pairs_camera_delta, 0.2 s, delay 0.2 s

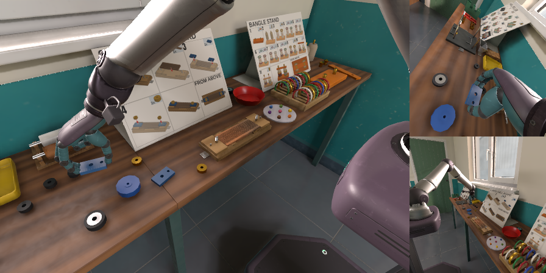R -264 62 483, -3 77 64, -93 22 -30, 51, tips 15 11 124, 24 77 125, 7 77 125, -9 40 58, -21 40 52. Base. Camera 446, 2 -77 -64

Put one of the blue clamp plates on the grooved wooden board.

position x=+99 y=-24 z=+31 rotation rx=-1.1 ry=+30.4 rz=+24.9 grip=-15 thumb thumb_x=+0 thumb_y=+14 thumb_z=-1 index index_x=+0 index_y=-8 index_z=-1 middle middle_x=+0 middle_y=-7 middle_z=-1 ring ring_x=-1 ring_y=+2 ring_z=-2 little little_x=+0 little_y=+1 little_z=-2 | base forward=+0 left=+0 turn_left=+0.0
